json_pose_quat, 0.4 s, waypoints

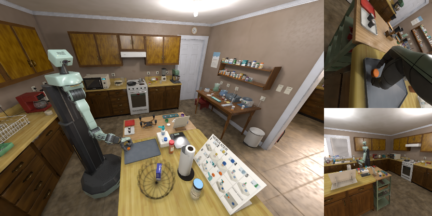R 565 -16 936, 29 0 -96, 3 100 1, 23, tips 19 27 148, 20 85 150, 8 52 89, -13 48 80. Base. Camera 1127 -620 1822, -28 83 -49, 94 33 1
{"arm": {"position": [0.565, -0.016, 0.936], "rotation": [0.147, 0.017, 0.989, 0.001], "gripper": 0.023, "thumb": [0.019, 0.027, 0.148], "index": [0.020, 0.085, 0.150], "middle": [0.008, 0.052, 0.089], "ring": [-0.013, 0.048, 0.080]}, "base": [0.000, 0.000, 0.000]}

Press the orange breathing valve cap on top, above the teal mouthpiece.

{"arm": {"position": [0.565, -0.016, 0.933], "rotation": [0.148, 0.017, 0.989, 0.000], "gripper": 0.014, "thumb": [0.019, 0.032, 0.148], "index": [0.020, 0.078, 0.150], "middle": [0.008, 0.052, 0.090]}}
